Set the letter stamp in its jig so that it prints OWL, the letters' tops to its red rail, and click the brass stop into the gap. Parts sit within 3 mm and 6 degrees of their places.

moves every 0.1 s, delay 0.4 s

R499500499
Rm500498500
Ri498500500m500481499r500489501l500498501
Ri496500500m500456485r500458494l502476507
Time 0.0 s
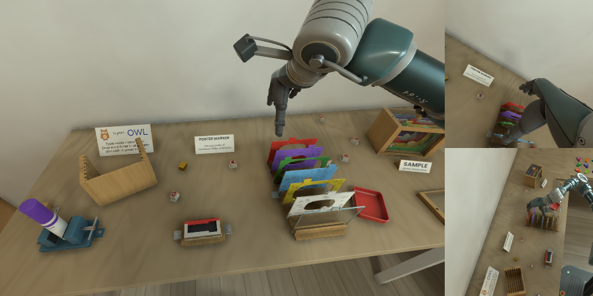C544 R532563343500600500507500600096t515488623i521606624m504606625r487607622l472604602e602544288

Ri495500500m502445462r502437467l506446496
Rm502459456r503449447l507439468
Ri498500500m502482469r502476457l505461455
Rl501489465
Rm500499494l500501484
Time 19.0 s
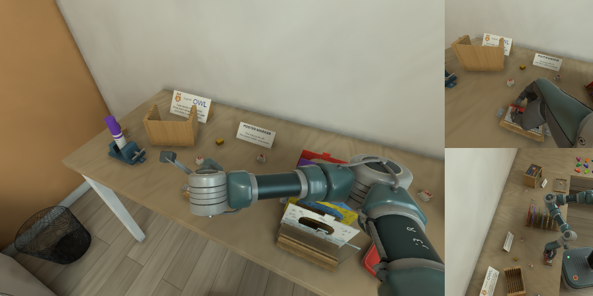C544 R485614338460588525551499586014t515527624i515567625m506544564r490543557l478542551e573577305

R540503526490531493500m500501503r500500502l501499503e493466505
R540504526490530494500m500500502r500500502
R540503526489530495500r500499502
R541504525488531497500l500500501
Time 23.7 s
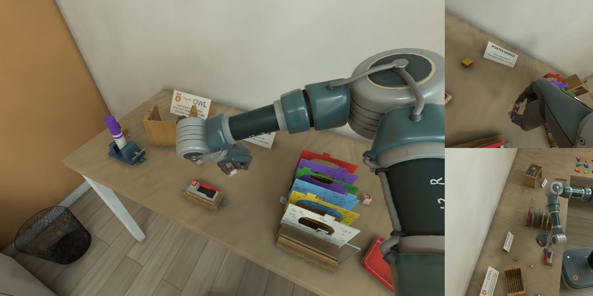C544 R507611341506600505579492560008t515528624i516558625m507544566r491541558l479540553e558534310

R491516491500491500500m500501499r500501499l500501499
R497511496500497500500
hold
hold
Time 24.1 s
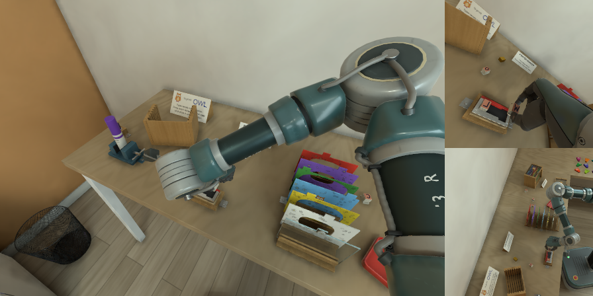C544 R494612330506599509548489587008t515528624i516558625m507545564r490542557l479541551e553530310

R499500499500500500500
hold
hold
R499500500
hold
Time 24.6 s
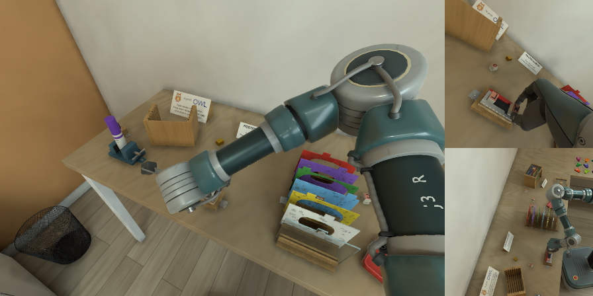C544 R493616328505599510544489589009t515528624i516558625m507546563r490542556l478542551e552533311

R500500500
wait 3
R499501500500501501500
R499503501500502501500
R499504501500502501500
R499504500
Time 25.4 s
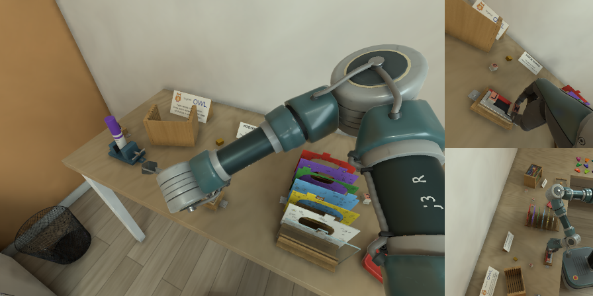C544 R493616329505599510544489589009t515528624i516558625m507546563r490542556l478542551e552533311

R499503499
R499501498499500500500
hold
R499500499499500501500
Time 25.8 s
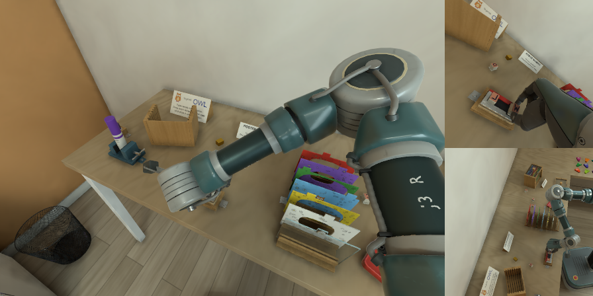C544 R493617329504600509546490588009t515528624i516558625m507546563r490542556l478542551e552534311

R499502500497500502500
R500503501494500503500
R500504501494500503500
R500504501496500502500
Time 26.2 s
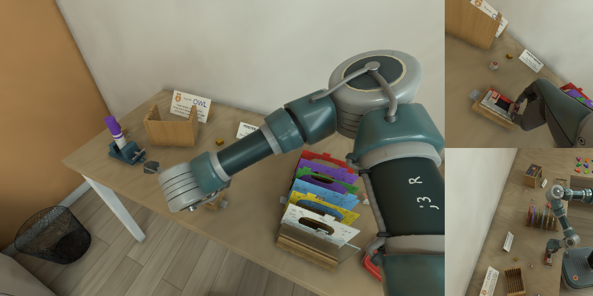C544 R493618329503600508546491588009t515528624i516558625m507546563r490542556l478542551e552535311

R498502501
R495501501t502512497i501490497
R490501504
R485500506
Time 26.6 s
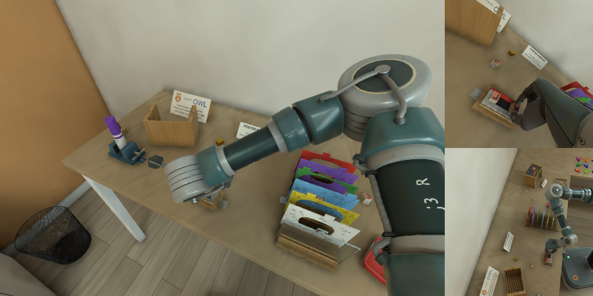C544 R493620330499600500546500589009t515528624i516558625m507546563r490542556l478542551e556536311

R482501507
R483501507
R488500505
R493501502
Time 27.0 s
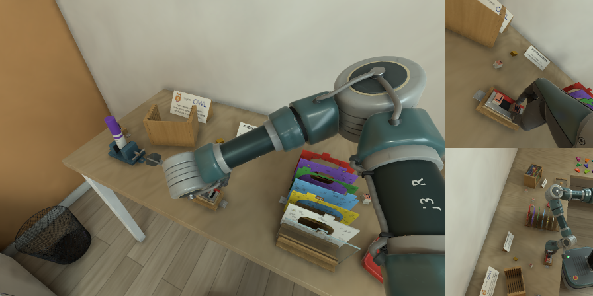C544 R490620331499600500546501589009t515528624i516559625m507545563r490542556l478542551e554537311

R497501500
hold
hold
R498500500t501506499i501495499
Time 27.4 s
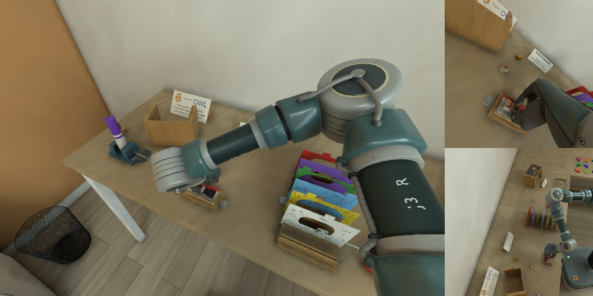C544 R485620334499600500546501589008t515529624i516559625m507545563r490542556l478542551e549538312

Rt501500500i500499500
Rt500499500i500501500
R498499500t501498500i500501500
R498490501500501499500t501498500i500502500
R498481506500503499500t501498500i500503500
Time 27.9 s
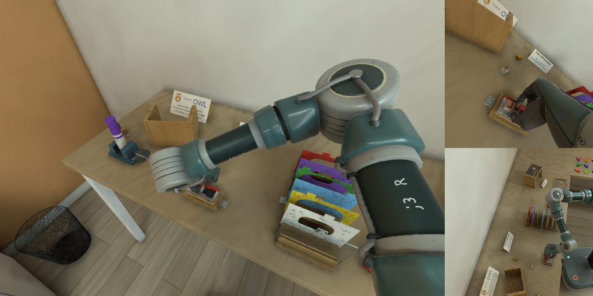C544 R484620334499600500546501589009t515529624i516559626m507545563r490542556l478542551e548538312

R497483522500508500500t500492500i499511500m500498503r500500503l500499503
R496491539500514500500t499492500i499513499m500500504r500499504
R495501549500518499500t500495500m500499507r500497504l501498506
R494507551501518499500t500499500i500505500m500500506r500498505l500499503e473524505
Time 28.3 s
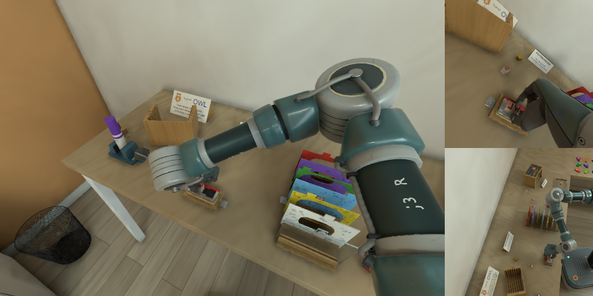C544 R484618335499600500547500588012t515526624i516561626m507545563r490542556l478542551e548537312

R494508545501516499500m500500505r500499505e478533504
R496507537501513500500m500500504l500500502e481535503
R498511523501509500500r500500502e485533502
R499515510501505500500r500500502e492527501
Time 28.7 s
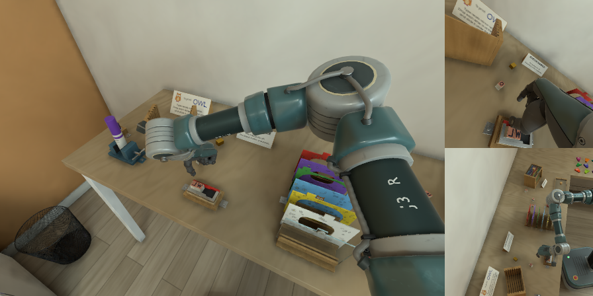C544 R483614353500600499565500576025t515519624i515574625m507544569r490540560l479540555e540541313

R499511502501503500500l500500502e495516500
Re497505500
hold
Rl501500501
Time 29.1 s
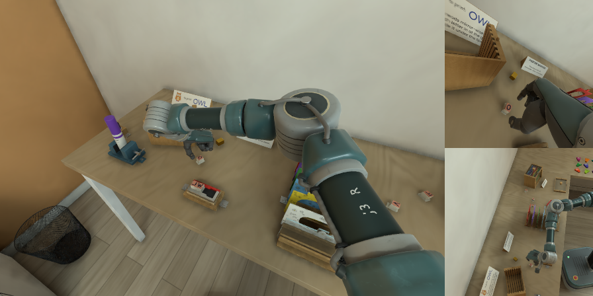C544 R481618366500600499577500564025t515519624i515575626m507544573r490540565l478539557e534551313

hold
hold
hold
R501499499
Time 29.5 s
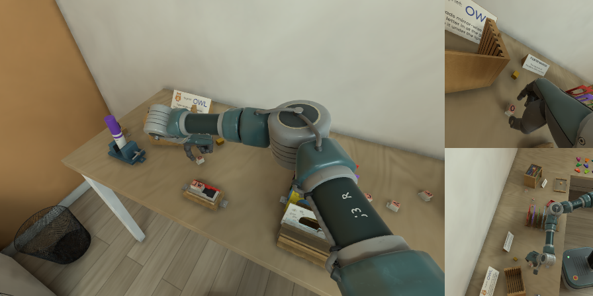C544 R481620367500600500579500562025t515519624i515575626m507544574r490540566l479539560e533555314

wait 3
R498505499t500505500i500494500
R497510500500499500500e498513499
R498512500i500494500e497518500
R499511499t500504500i500494500e499515499
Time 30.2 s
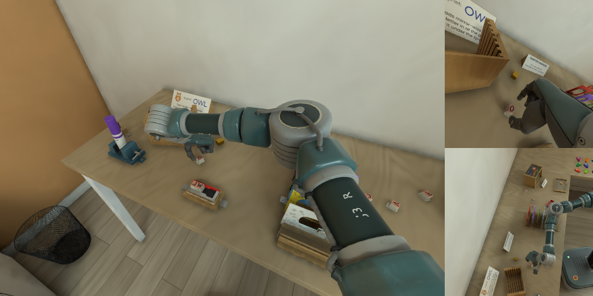C544 R482620367500600500579500562025t515519624i515575626m507544574r490540566l479539560e534555314

Ri500494500e498509500
R500501499t500503500i500494500
R500500499t500504500i501494500
Rt500504500i501494500
